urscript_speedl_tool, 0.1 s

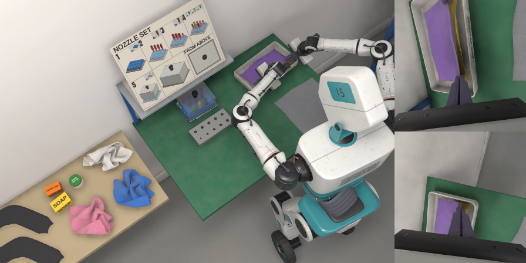R 311 1728 1302, -30 89 36, 56 46 -69, 2. L 146 1728 1165, -29 89 36, 56 46 -69, 2. Base. Camera 1763, -8 88 46, 100 9 0

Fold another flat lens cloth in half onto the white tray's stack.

speedl(in_tool([-0.001, 0.015, 0.008, 0.00, 0.00, 0.00]), a=5) # right
rq_move(250) # right
speedl(in_tool([-0.001, 0.016, 0.005, -0.04, -0.01, 0.00]), a=5) # left
rq_move(252) # left
set_base([0.000, 0.000, 0.00])
